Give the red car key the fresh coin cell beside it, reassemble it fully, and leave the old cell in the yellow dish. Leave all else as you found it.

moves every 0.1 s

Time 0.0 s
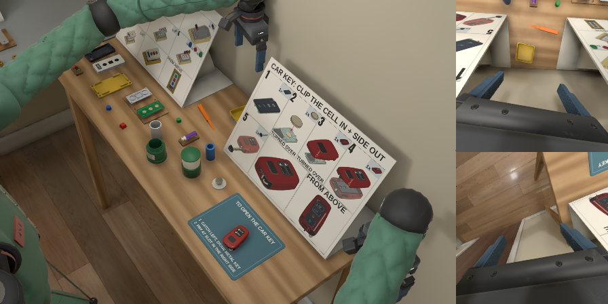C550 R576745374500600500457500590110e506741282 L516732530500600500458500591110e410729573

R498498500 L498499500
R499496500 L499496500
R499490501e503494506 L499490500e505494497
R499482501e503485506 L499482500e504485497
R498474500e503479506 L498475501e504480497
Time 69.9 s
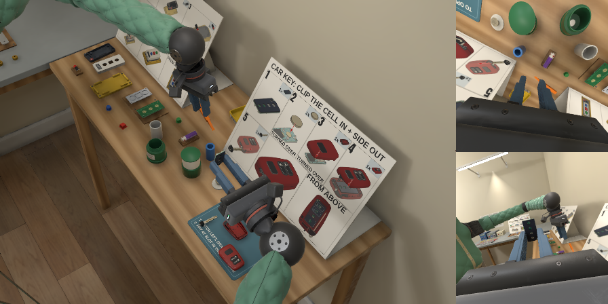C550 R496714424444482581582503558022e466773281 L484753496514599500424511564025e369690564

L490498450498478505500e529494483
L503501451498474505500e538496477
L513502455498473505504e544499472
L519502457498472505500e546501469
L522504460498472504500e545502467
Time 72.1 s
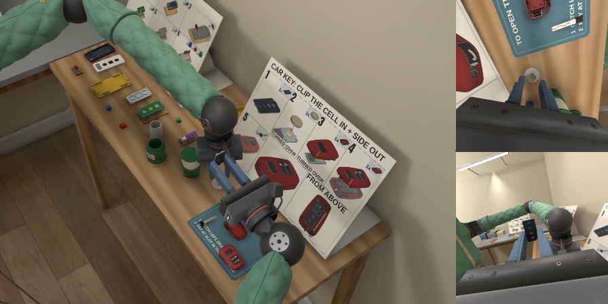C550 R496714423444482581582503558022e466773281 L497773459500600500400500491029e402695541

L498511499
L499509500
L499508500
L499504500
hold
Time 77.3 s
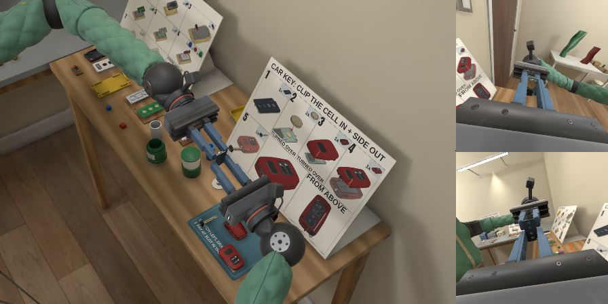C550 R497714423444481581582504558022e466773281 L497708423557518420419497442018e381712559

L500499496e506499496
Re503503505 L501500495e508500495
L502498494e508498495
L502500493e509500495
L503499493e510503494
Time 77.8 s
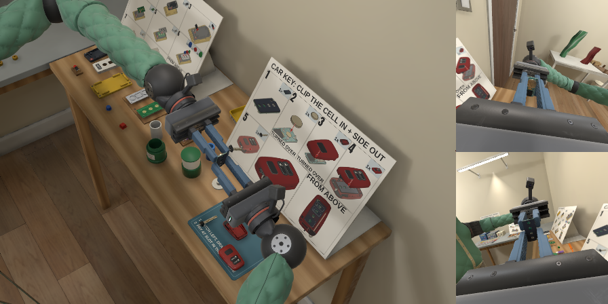C550 R497714422444481581582503558022e466773280 L498709422557518420419497442018e382707559

L502499494e509506494
Le508508495
R494498505499499499500
hold
hold
L499499497
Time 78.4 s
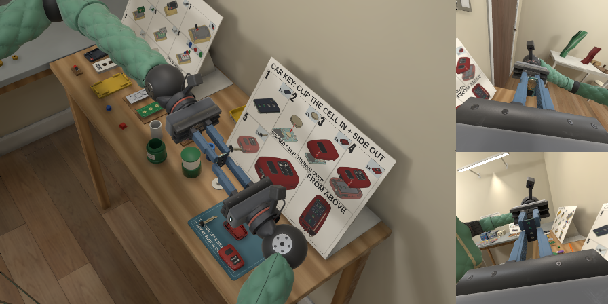C550 R497714422444481580581503558022e466772280 L498709421557518420419497442018e382706558

L498498499
L497497501
L496497502500500500510
L497498501500500499509
hold
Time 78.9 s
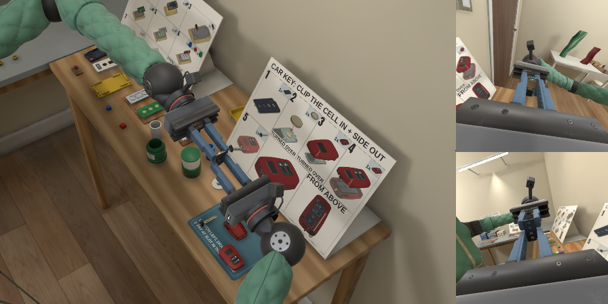C550 R496714423443482580581503558022e466772280 L497708422557518420419497442029e381707559

hold
hold
hold
R498498501
hold
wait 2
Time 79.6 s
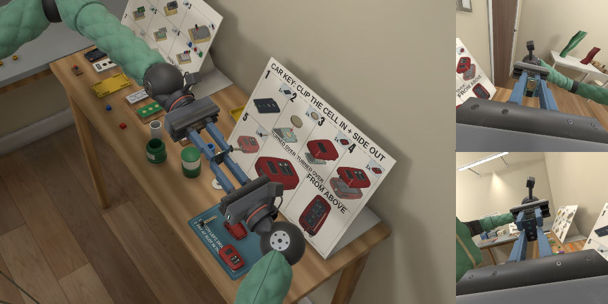C550 R496714424443482580581503558022e466772280 L497708422557518420419497442027e381707559

L489495512501501499500
R499501501498500499500e502503506 L480493524503502497500
R499511503489500492500e506497507 L478496527511506490500
R500522504480500485500e513480502 L481500520519511484500
R503530503474500481500 L484503516525514479500e495524501
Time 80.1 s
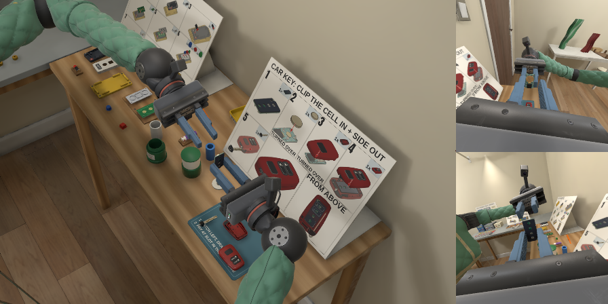C550 R496719425442499582582503558022e468769280 L490707432553523418415516450027e373717564

R505534502471500480500 L485504515528516476500e496515501
R505534501470500479500 L485503515530517474500e496508502
R505534501469500478500 L485505516531518473500e499504500
R506532500470500478500 L486505517531518473500e497498502
R507531499470500478500 L487506518532518473500
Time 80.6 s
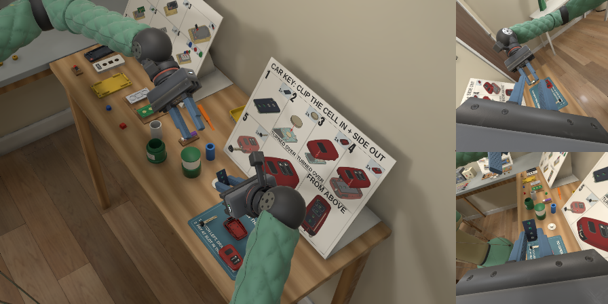C550 R500737425453559566582503557022e477747280 L483711440544544422427569498027e369718565

R507530499470500478500 L487505517531519473500
R507529498470500478500 L487504516530520474500
R507528498471499479500 L487504516528522476500e498495501
R508528497471499479500 L486504516526525478500e498495501
R507526497471500479500e516475535 L487505515523526482500
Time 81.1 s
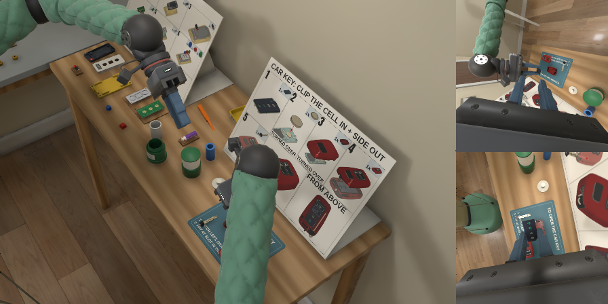C550 R504753424483596524583501556022e486733292 L477714448540563433474578557027e366714567

R507524497473500480500e515475537 L488505513521526484500
R507523498474500481500e513479537 L487504513521529484500
R506524498476499483500e511478535 L487505514522531484500
R504523498482499487500e509474530 L487504514524532484500
R502522498489500492500e505485518 L486505515525533483500
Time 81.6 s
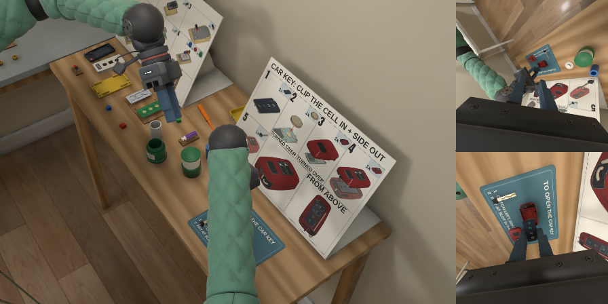C550 R508767423514597480583500556022e492719307 L471717456528577443533548581027e366711567

R500522498495500497500e502503511 L487505515524533484500
R499522499e501509508 L488504516524535484500
R499517499e500512504 L487506515522536486500
Re500507503 L488504515519536488500
L487504515517538491500
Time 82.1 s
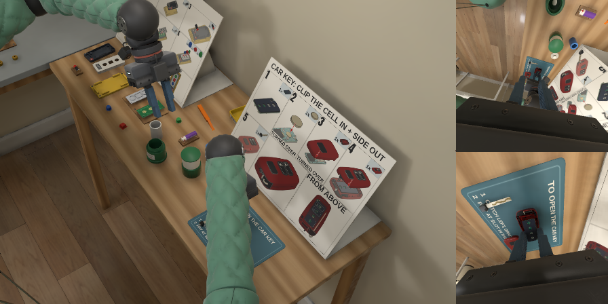C550 R509776422516596476583500556022e492720309 L465720464521590461584503554027e366708568

L486506514515539494500
L487505513514539496500
L487505514514541497500
Re501503505 L487505514513540498500e507498496
L487504515513541498500e506496497
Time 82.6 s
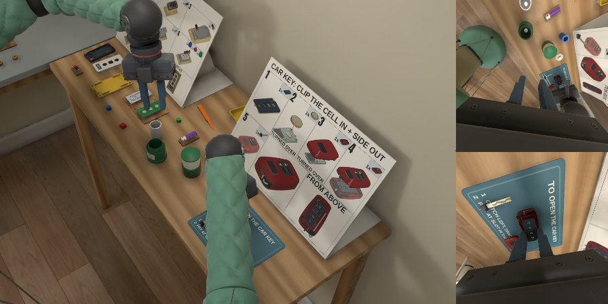C550 R509776423516596476583500556022e492720309 L458724472505597476598490483027e367708567

R498498500 L487504516514541498500
L488503515514541497500e502491499
L489505514513538498500e497481501
L491503513511532498500e496483501
L494501508507521499500e500496500
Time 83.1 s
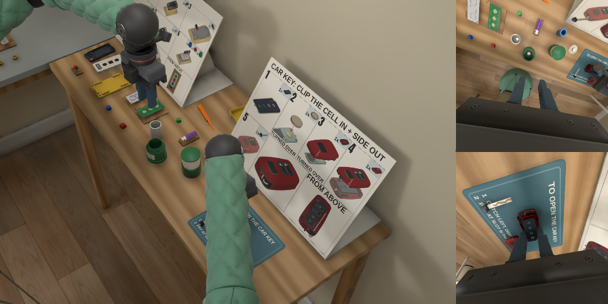C550 R508775423516596476583500556022e492720310 L453726480500600497564498423027e366700567

L497500503e503504499
Le503503499
hold
hold
hold
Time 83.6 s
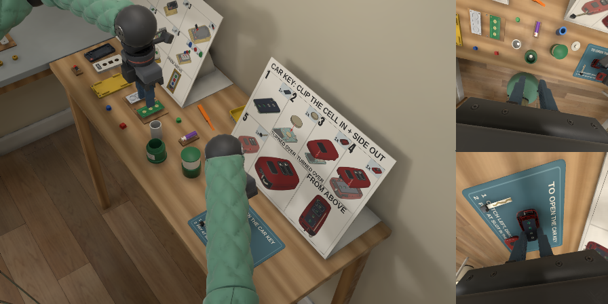C550 R509776423516596476583500556022e492720310 L452727481500600500558500418027e366700567

hold
hold
R500499498 L499499499
hold
hold
L499498499
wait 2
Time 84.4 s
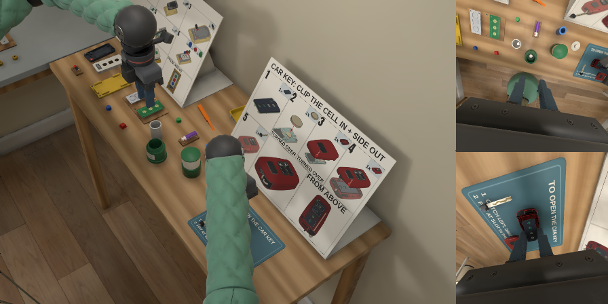C550 R509776422516596476583500556022e492720309 L452727481500600500558500418027e366700567

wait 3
R499500499500501499500
R500503498501503499500
R500504498
R500504498
R500503499
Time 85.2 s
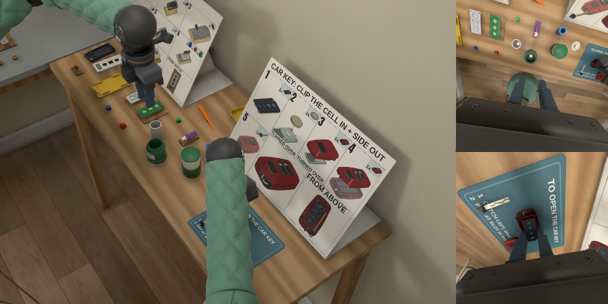C550 R509777422516596476584499554022e492721308 L452727481500600500558500418027e366700567

R499503499
R498501501
hold
R498498502
R498498502
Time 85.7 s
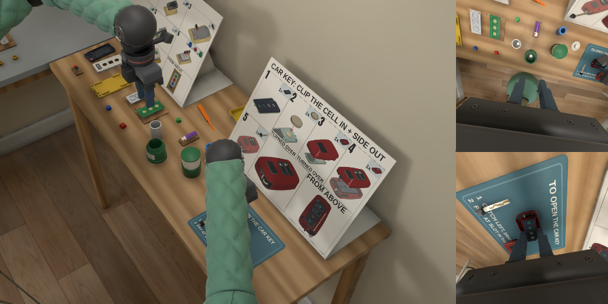C550 R509779422516596476584499554022e492722309 L452727481500600500558500418027e366700567

R497499502
R498499502
R498499501
hold
hold
hold
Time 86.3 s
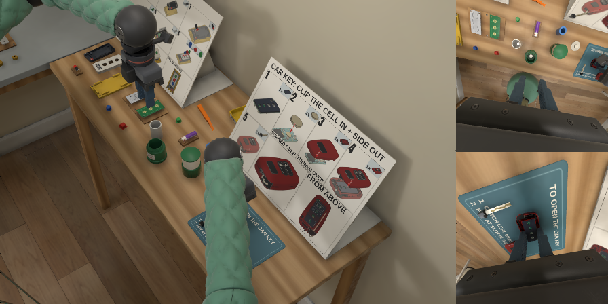C550 R508779423516596476584499554022e492722310 L452727481500600500558500418027e366700567

R499498500500500500510
R499498500500500500507
hold
hold
hold
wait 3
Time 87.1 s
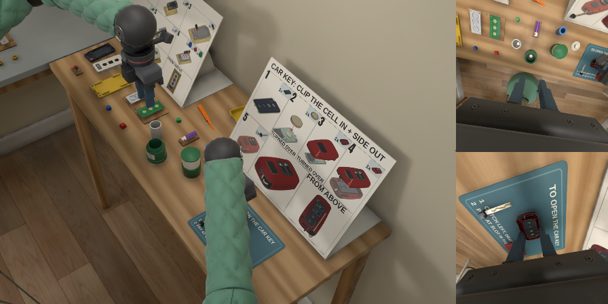C550 R508779423516596476584499554029e492722310 L452727481500600500558500418027e366700567

R499488497501500500526
R498478493502500501500
R497481483505499504500
R496491474508498507500
R496498469510498508500e488506457
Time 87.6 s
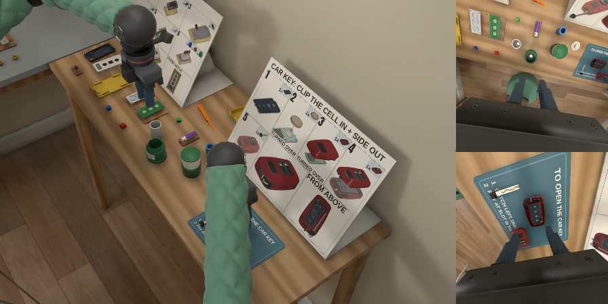C550 R507772416510598485583500555055e490721300 L452727481500600500558500418027e366700567

R495500468511498508500e486505457
R495500470511498507500
R495499473510498507500
R496499483
R498499494502500502500
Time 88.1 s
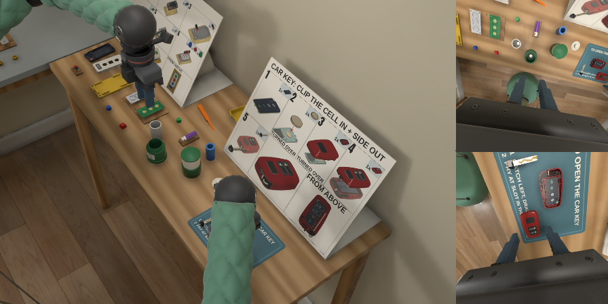C550 R505773403500600500582500558055e482723279 L452727481500600500558500419027e366700567

hold
hold
hold
hold
R498506500
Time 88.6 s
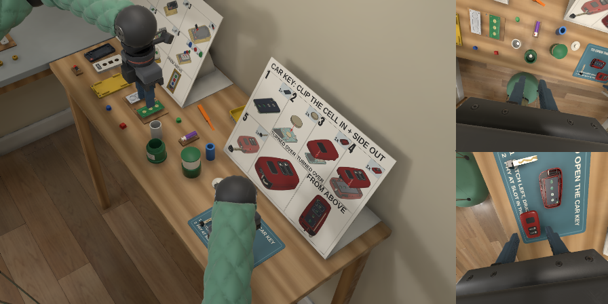C550 R505773403500600500582500557055e482723279 L452727481500600500558500418027e366700567

R498515500
R498519500
R499516500
R499508501
hold
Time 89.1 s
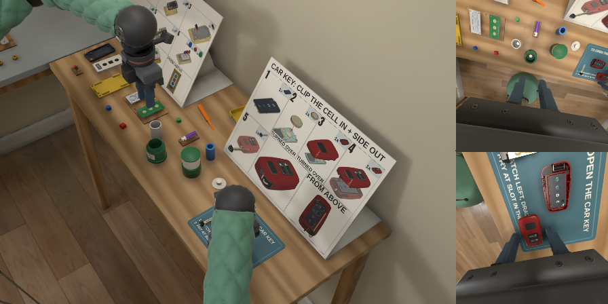C550 R505781403500600500582500558055e482726279 L453727481500600500558500418027e366700567

R499498500
R499498500500500500492
hold
hold
R499499500500500500492
R499499500500500499492
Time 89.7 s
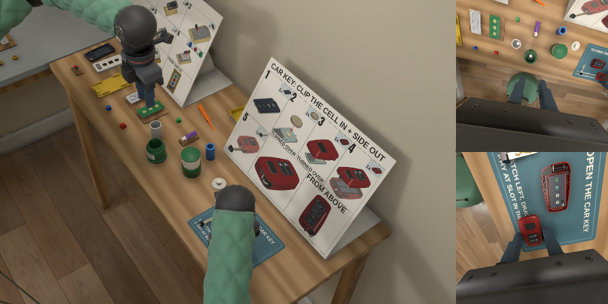C550 R505781403500600500582500558040e482726279 L452727481500600500558500418027e366700567

R499498500500500499492
R499498500500500500492
hold
R499499500500500500492
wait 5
R499498501
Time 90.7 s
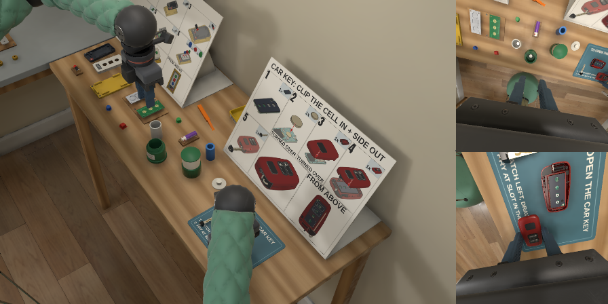C550 R505781403500600500582500558039e482726279 L452727481500600500558500418027e366700567

hold
hold
hold
R499489501
R500481504500501500500
R502482511500502500500
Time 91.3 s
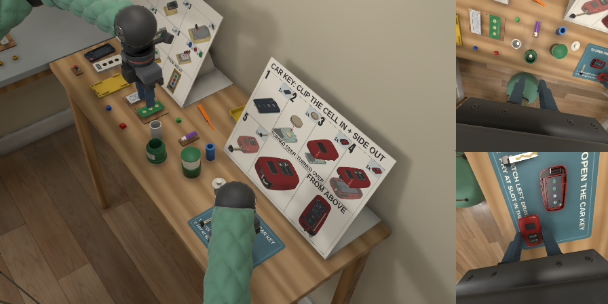C550 R505777404500600500582500557039e482725280 L452727481500600500558500418027e366700567

R505490519500502500500
R507496524500502500500e511501528
R507499525e511499529
R507499525500502499500e510502529
R506500522e509504528
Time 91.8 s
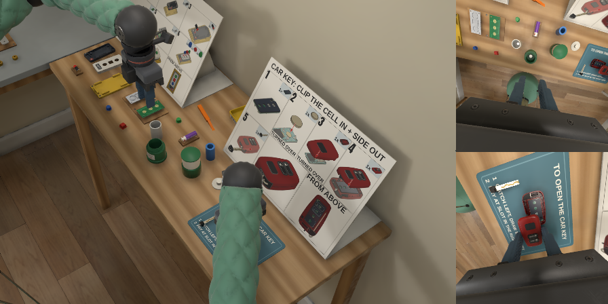C550 R509776416500600500584500554039e487724291 L453727481500600500558500418027e366700567

R503498513
R501498504
hold
hold
R499499500
